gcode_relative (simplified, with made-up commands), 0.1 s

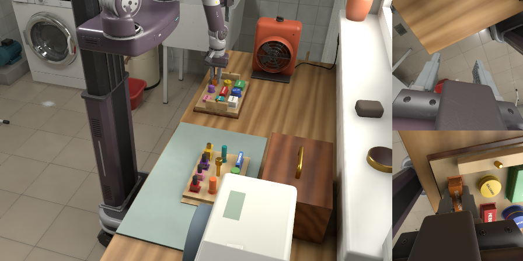R 283 199 895, 0 0 -100, 100 3 0, 18. L 233 470 1061, 0 -1 -100, -58 -82 1, 60. Base. Camera 641 -1259 1722, -23 77 -60, 95 30 1

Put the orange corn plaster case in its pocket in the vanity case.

T1 G91 G1 X0.0 Y-0.4 Z-0.1 A0.0 B0.0 C0.0 S33.1
